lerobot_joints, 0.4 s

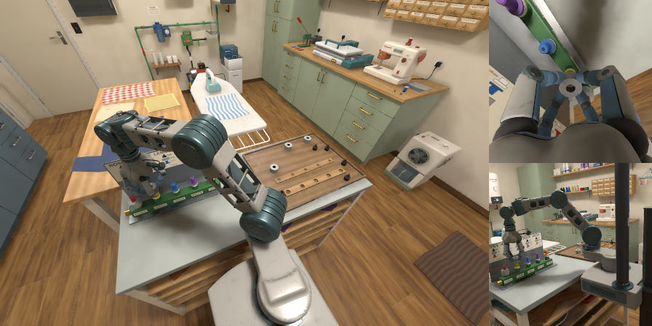R joints 6 -51 31 75 -1 75 -55, 539 302 144, -1 0 -100, -19 98 0, 35, tips 0 -27 156, 28 0 156, 0 27 157, -26 0 157. Torso joints 590. Base. Head -23 46. Camera 14 132 704, 64 -27 -72, -39 -92 0
{"j1.pos": 6.0, "j2.pos": -51.2, "j3.pos": 30.5, "j4.pos": 75.3, "j5.pos": -0.9, "j6.pos": 74.5, "j7.pos": -54.7, "grip.pos": 22, "thumb_x.pos": 0.0, "thumb_y.pos": -27.1, "thumb_z.pos": 156.4, "index_x.pos": 27.7, "index_y.pos": 0.0, "index_z.pos": 156.5, "middle_x.pos": 0.0, "middle_y.pos": 26.9, "middle_z.pos": 156.7, "ring_x.pos": -26.3, "ring_y.pos": 0.0, "ring_z.pos": 156.6, "t1.pos": 590.1, "forward.pos": 0.0, "left.pos": 0.0, "turn_left.pos": 0.0, "pan.pos": -22.9, "tilt.pos": 45.8}

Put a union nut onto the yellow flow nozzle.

{"j1.pos": 6.5, "j2.pos": -51.7, "j3.pos": 30.9, "j4.pos": 76.5, "j5.pos": -0.9, "j6.pos": 72.7, "j7.pos": -54.7, "grip.pos": 13, "thumb_x.pos": 0.0, "thumb_y.pos": -14.3, "thumb_z.pos": 151.0, "index_x.pos": 7.0, "index_y.pos": 0.0, "index_z.pos": 146.4, "middle_x.pos": 0.0, "middle_y.pos": 5.4, "middle_z.pos": 145.7, "ring_x.pos": -5.4, "ring_y.pos": 0.0, "ring_z.pos": 146.7, "t1.pos": 590.1, "forward.pos": 0.1, "left.pos": 0.0, "turn_left.pos": 0.0, "pan.pos": -22.9, "tilt.pos": 45.8}
